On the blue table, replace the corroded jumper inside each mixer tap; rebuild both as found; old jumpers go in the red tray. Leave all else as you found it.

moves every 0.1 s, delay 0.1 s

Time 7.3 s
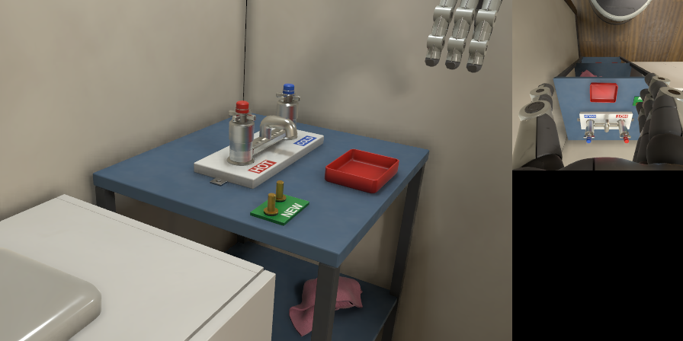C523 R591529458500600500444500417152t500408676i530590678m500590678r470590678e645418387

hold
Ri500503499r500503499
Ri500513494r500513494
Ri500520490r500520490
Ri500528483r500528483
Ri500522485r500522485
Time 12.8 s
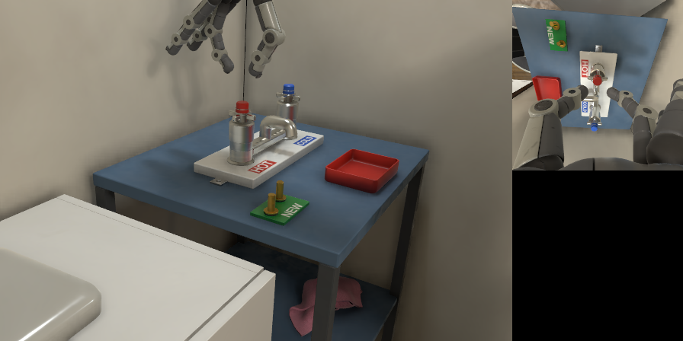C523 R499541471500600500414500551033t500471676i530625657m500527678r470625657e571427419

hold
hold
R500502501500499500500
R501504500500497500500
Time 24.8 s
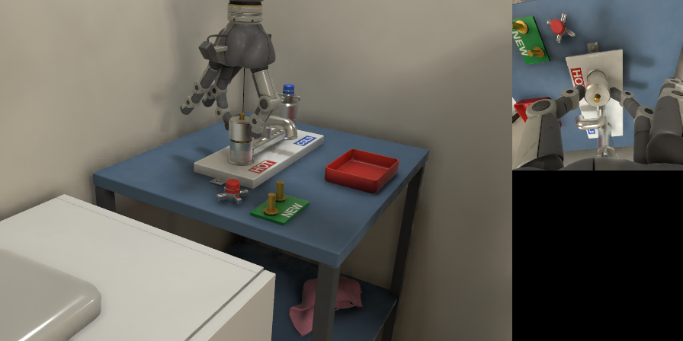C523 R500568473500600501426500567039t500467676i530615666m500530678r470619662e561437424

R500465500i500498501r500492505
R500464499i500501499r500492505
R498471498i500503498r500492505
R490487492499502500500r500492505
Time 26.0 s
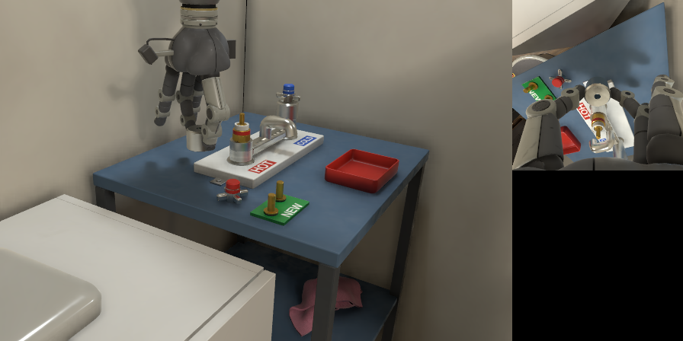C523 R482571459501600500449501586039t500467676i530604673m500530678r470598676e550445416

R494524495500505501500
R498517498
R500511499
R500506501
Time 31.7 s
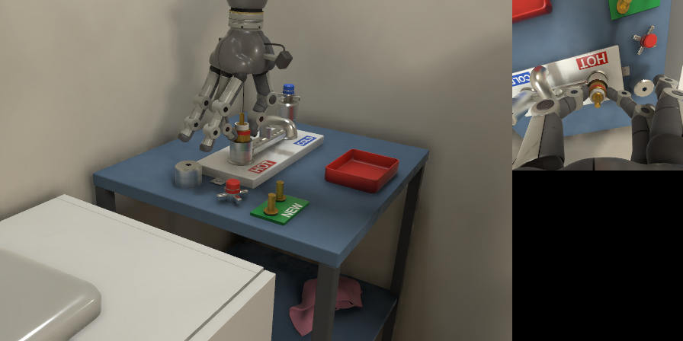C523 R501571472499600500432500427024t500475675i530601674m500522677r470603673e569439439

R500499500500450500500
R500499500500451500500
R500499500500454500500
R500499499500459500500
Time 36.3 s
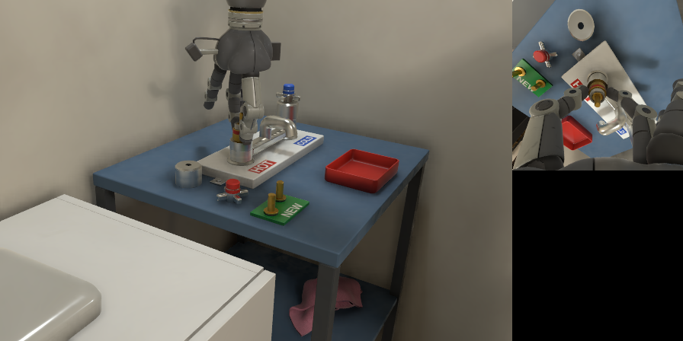C523 R501571473500600500467500594030t500471676i530624657m500525678r470624657e558439421

R500500499500463500500t500512496i500493506m500487495r500493506
R500500500500454500500t500510497i500492506r500492506
R500500500500451500500t500510497i500492506m500487496r500492506
R500499500500450500500t500510497i500492506r500492506
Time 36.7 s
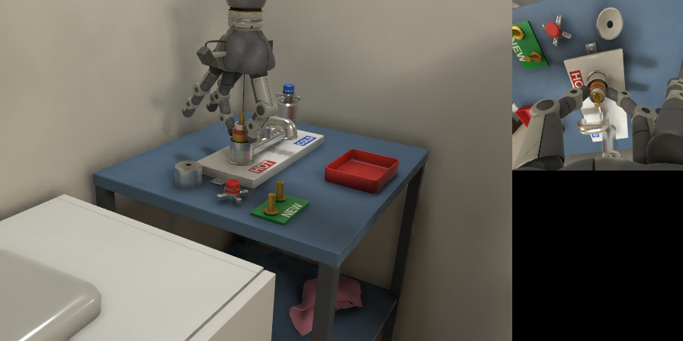C523 R500571472500600500424500565026t500474675i530617663m500523677r470618662e561438426

R500499500500450500500i500492505r500492505
R500499500500449500500i500492505r500492505
R500499500500449500500i500492505r500492505
R500500500500450500500i500492505r500492505
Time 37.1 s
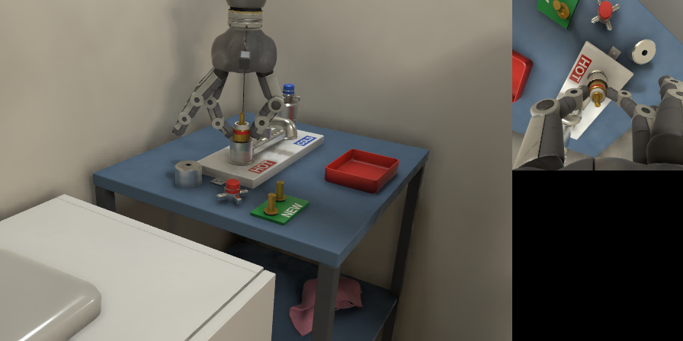C523 R500571472500600500400500503026t500474676i530609669m500523677r470609668e565438433

R500500500500450500500i500492505r500492505
R500499499500450500500i500494503r500493504e507502511
R500499499500450500500
R500500499500449500500
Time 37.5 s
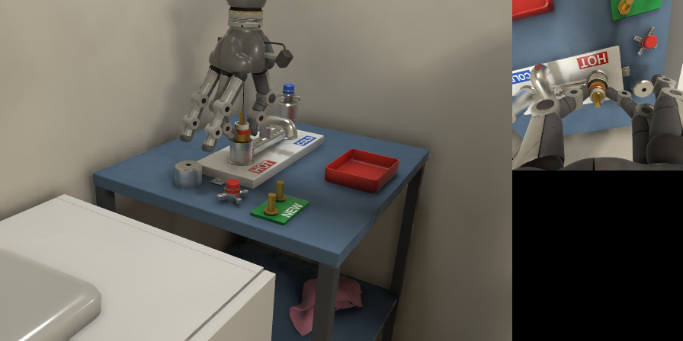C523 R501571472500600500434500425026t500474676i530599675m500523678r470599675e569439439

R501500500500449500500i500498501
R501499500500451500500
R501499500500454500500
R501500500500459500500
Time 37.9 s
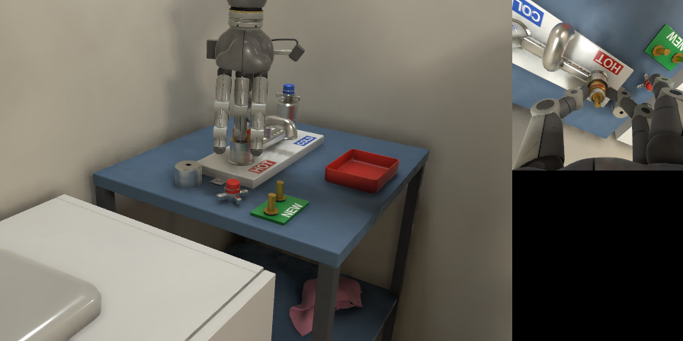C523 R501571472500600500505500400026t500474676i530596676m500523678r470597676e573440445

R501500500500468500500
R501499499500479500500t500507498m500490497
R501499499500491500500t500503499m500497499
Rt500499500m500501500
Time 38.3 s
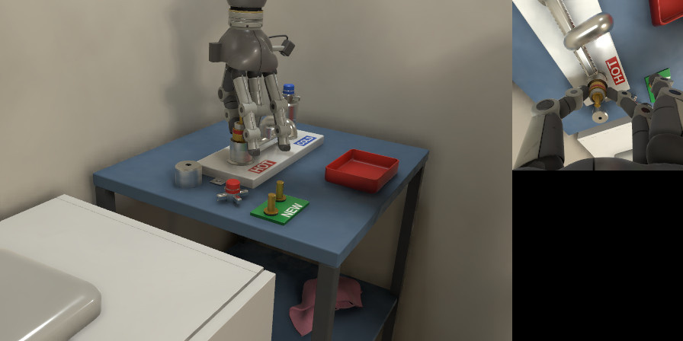C523 R501571472500600500552500414026t500474676i530596676m500523678r470597676e576442448

R500500500500503500500t500498500m500502500
R500500500500507500500t500497500m500504500
R500500500500515500500t500496500m500504500
R500500500500525500500
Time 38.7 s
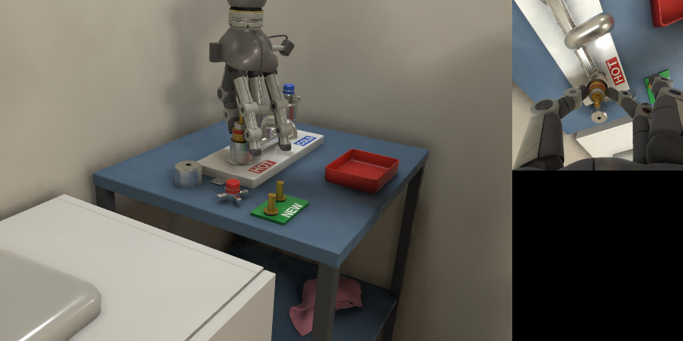C523 R501571472500600500551500414030t500472676i530596676m500525678r470597676e576442448

R500499500500537500500i500510495m500502500r500509495
R500500500500546500500i500517490m500502500r500516490
R500500500500550499500i500517490r500520487
R500500500500550499500i500515490r500516489
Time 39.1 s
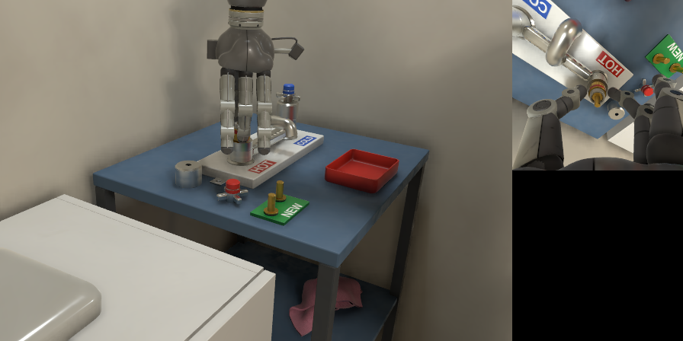C523 R501571472500600500498500400037t500468676i530604672m500529678r470604672e573440444

R499499500501551500500i500513490r500512491
R500499500500551500500r500508494
R500500500500550500500i500505495r500505496
R500501500500550500500i500505496
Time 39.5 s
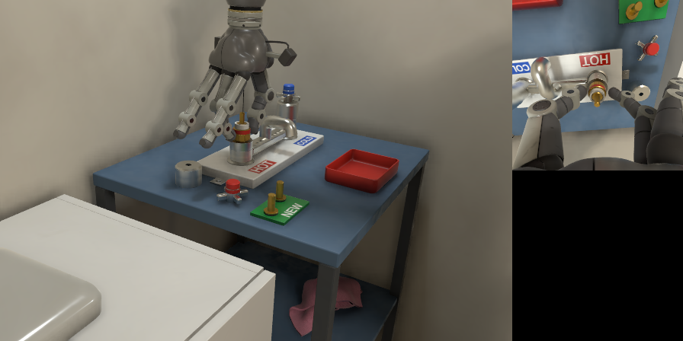C523 R501570472500600500428500430038t500468676i530620661m500530678r470622659e569439438

R500500500500550500500r500501499
R500499500500550500500i500503497
R500499500500550500500i500504496
R500500500500550500500r500502498e488500482
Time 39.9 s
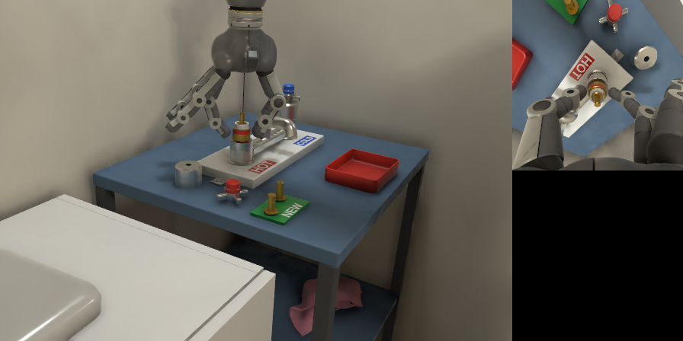C523 R500570472500600500400500500038t500468676i530622660m500530678r470624658e565438432

R501500500500551500500
R500500500500550500500
R501500501500546500500
R500500500500541500500t500505500i500504497m500496500r500502498
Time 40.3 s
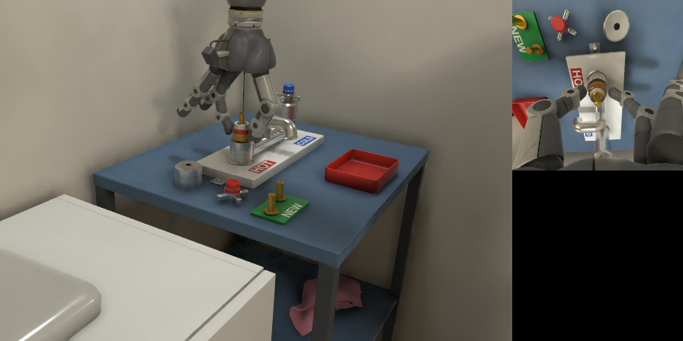C523 R501570473500600500429500570038t500468676i530621660m500530678r470623659e560438425

R500500500500531500500
R500500500500521500500t500505500m500496500
Rt500505500m500496500
Rt500500499m500496500
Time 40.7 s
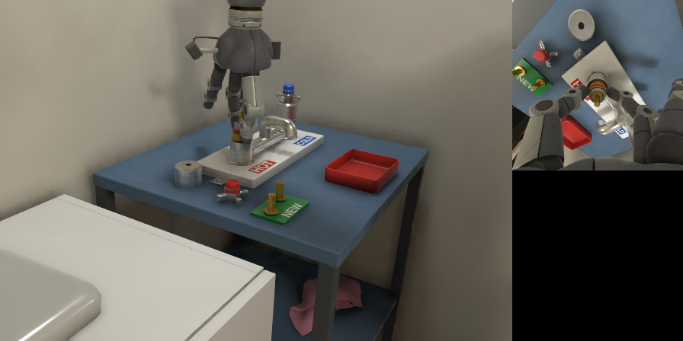C523 R500570473500600500468500595032t500472676i530624658m500527678r470622659e557439421

R500500500500497500500m500499500
R500500500500494500500t500505499i500499501m500495499r500502498
R500500500500485500500t500509498i500494505m500490497r500498501
R500500500500475500500t500512497i500493506m500486495r500494505
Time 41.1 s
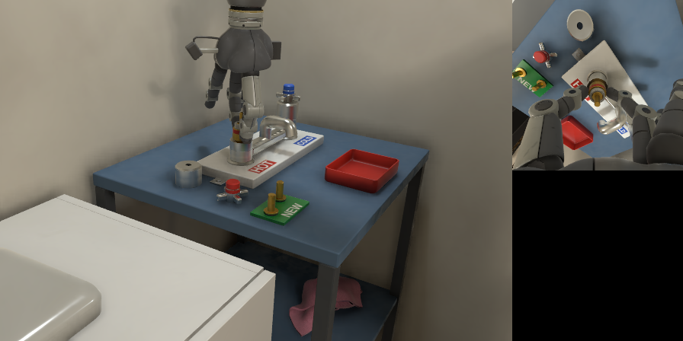C523 R501570473500600500468500595030t500472676i530625657m500525678r470622660e558439421

R500500501500463500500t500510497i500493506m500486495r500492506
R500500501500454500500t500510497i500492506m500486495r500494505
R500500500500450500500i500492506r500496503
R500499500500449500500i500492506r500498501
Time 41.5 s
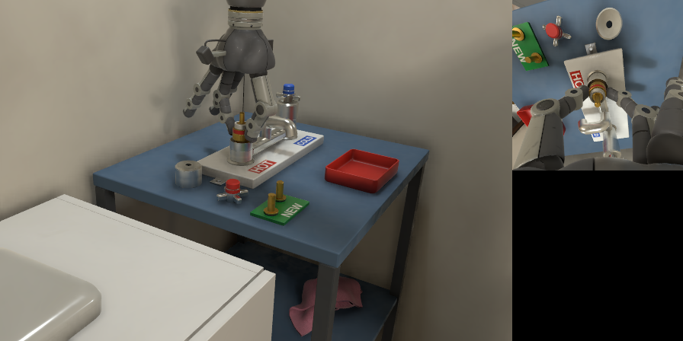C523 R501571472500600500431500572026t500474676i530618663m500524678r470612668e561438426

R500499500500449500500i500492505r500498501
R500500500500450500500i500492505
R500500500500450500500i500495503r500496502
R500499500500449500500i500494503r500495503
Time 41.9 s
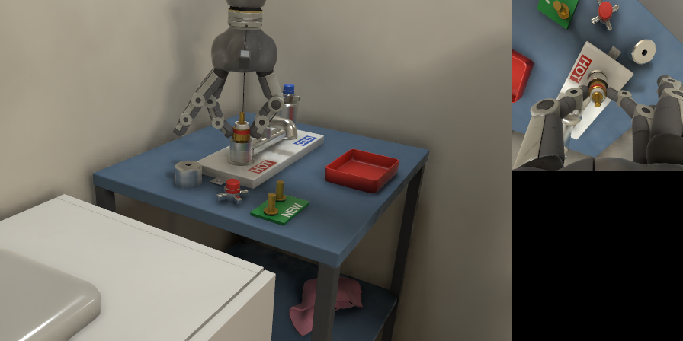C523 R501570472500600500400500503026t500474676i530607670m500524678r470608670e565438432

R500499500500449500500r500495503
R500500499500450500500i500496502r500495503
R500500499500450500500i500496502
R500499499500449500500
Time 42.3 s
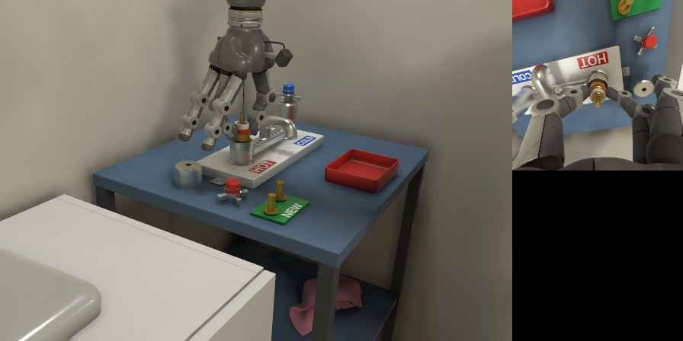C523 R501570472500600500433500425026t500474676i530600674m500524678r470603673e569439439

R501499500500449500500
R501500500500450500500i500497501
R501500499500454500500
R501499499500459500500
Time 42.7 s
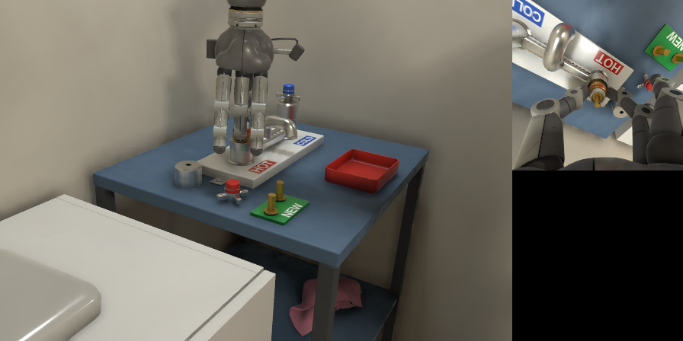C523 R501570472500600500505500400026t500474676i530597676m500524678r470601674e574440445

R501499500500469500500
R501500500500479500500
R501500499500489500500
hold
